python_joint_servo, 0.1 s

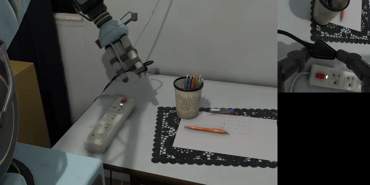R joints -18 62 0 68 144 -74 21, 829 78 152, -12 -63 -77, -95 -16 27, 42, tips 0 -34 175, 30 94 176, 0 31 178, -30 94 176. Torso joints 549. Camera -111 -277 597, 82 31 -47, 33 -94 -4
arm.servo_j([-0.308, 1.089, -0.006, 1.191, 2.519, -1.294, 0.358])
arm.gripper.move(0.042)
arm.move_thumb(0.000, -0.034, 0.175)
arm.move_index(0.030, 0.094, 0.176)
arm.move_middle(0.000, 0.031, 0.178)
arm.move_ring(-0.030, 0.094, 0.176)
torso.move(0.549)

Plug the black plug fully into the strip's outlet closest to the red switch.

arm.servo_j([-0.295, 1.122, 0.072, 1.143, 2.537, -1.399, 0.517])
arm.gripper.move(0.027)
arm.move_thumb(0.000, -0.017, 0.171)
arm.move_middle(0.000, 0.005, 0.169)
